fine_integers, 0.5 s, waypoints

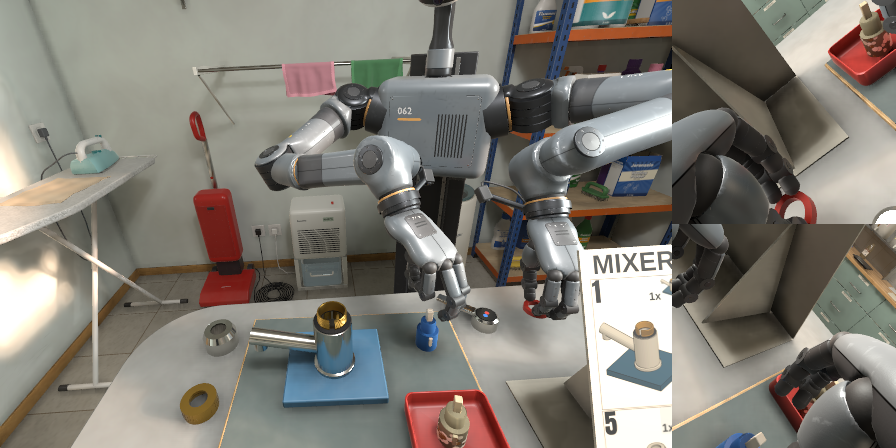R 575 60 120, 4 4 -100, 67 74 5, 60, tips 16 8 123, 27 85 125, 6 85 124, -13 40 66. L 499 223 86, -1 0 -100, -92 -39 0, 19, tips 17 -27 123, 25 -61 123, 6 -65 124, -13 -42 57. Base. Camera 985 70 453, -82 -33 -46, -35 94 -4
57470,5973,11974,11174,29116,772,6012,1623,830,12316,2702,8485,12464,560,8499,12425,-1312,4034,6639,49934,22294,8648,26146,-17368,-73,1931,1689,-2730,12271,2480,-6100,12342,560,-6520,12427,-1348,-4205,5678,0,0,0

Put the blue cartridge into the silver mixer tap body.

57358,6103,8474,11227,29088,820,3367,1662,2303,12319,2585,7101,12466,560,7118,12430,-1332,4018,6570,49944,22292,8679,26186,-17287,-21,485,1856,-3900,11919,2443,-5630,12154,560,-5731,12139,-1324,-4109,5764,-12,0,-1
